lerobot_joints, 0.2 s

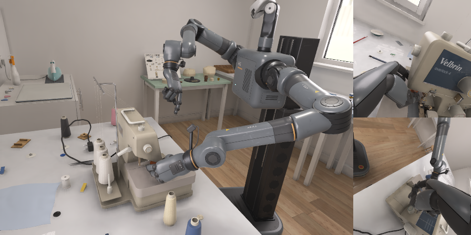R joints 113 33 -92 96 116 -50 -45, 516 144 1000, 41 -11 -91, -42 86 -30, 0, tips 35 77 95, 30 110 121, 6 40 65, -13 38 60. L joints -8 84 -16 108 78 -12 77, 574 405 862, 39 -75 -53, -81 -56 19, 7, tips 17 -28 123, 25 -60 125, 6 -45 64, -14 -42 56. Torso joints 594. Base. Camera 605 1051 1312, -14 -91 -38, -99 12 6
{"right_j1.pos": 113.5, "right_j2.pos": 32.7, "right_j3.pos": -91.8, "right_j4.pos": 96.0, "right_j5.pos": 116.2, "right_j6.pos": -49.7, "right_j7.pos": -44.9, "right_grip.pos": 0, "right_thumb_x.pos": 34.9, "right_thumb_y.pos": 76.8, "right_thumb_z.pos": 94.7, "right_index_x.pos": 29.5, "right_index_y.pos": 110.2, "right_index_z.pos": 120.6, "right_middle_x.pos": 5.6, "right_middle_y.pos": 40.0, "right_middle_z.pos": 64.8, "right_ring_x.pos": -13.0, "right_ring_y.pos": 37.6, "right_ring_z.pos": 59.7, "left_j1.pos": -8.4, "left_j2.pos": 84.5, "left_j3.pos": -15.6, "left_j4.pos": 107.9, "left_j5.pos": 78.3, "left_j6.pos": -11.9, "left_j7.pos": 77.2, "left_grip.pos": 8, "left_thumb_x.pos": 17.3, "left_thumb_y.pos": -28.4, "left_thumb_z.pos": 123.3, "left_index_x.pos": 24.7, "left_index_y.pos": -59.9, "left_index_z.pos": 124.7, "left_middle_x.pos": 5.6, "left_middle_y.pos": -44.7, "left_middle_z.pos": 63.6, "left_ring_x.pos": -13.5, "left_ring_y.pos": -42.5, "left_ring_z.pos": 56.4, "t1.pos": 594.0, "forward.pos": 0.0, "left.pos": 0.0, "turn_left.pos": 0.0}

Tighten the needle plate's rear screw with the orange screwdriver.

{"right_j1.pos": 113.4, "right_j2.pos": 32.5, "right_j3.pos": -91.8, "right_j4.pos": 95.7, "right_j5.pos": 116.2, "right_j6.pos": -49.7, "right_j7.pos": -44.9, "right_grip.pos": 0, "right_thumb_x.pos": 34.9, "right_thumb_y.pos": 76.7, "right_thumb_z.pos": 94.3, "right_index_x.pos": 29.4, "right_index_y.pos": 109.5, "right_index_z.pos": 120.3, "right_middle_x.pos": 5.6, "right_middle_y.pos": 40.0, "right_middle_z.pos": 64.7, "right_ring_x.pos": -12.8, "right_ring_y.pos": 37.7, "right_ring_z.pos": 59.6, "left_j1.pos": -5.2, "left_j2.pos": 84.3, "left_j3.pos": -15.2, "left_j4.pos": 105.1, "left_j5.pos": 97.7, "left_j6.pos": -15.8, "left_j7.pos": 57.5, "left_grip.pos": 0, "left_thumb_x.pos": 19.5, "left_thumb_y.pos": -44.1, "left_thumb_z.pos": 118.8, "left_index_x.pos": 23.7, "left_index_y.pos": -45.2, "left_index_z.pos": 118.8, "left_middle_x.pos": 5.6, "left_middle_y.pos": -44.5, "left_middle_z.pos": 63.7, "left_ring_x.pos": -13.3, "left_ring_y.pos": -41.7, "left_ring_z.pos": 57.0, "t1.pos": 594.7, "forward.pos": 0.0, "left.pos": 0.0, "turn_left.pos": 0.0}
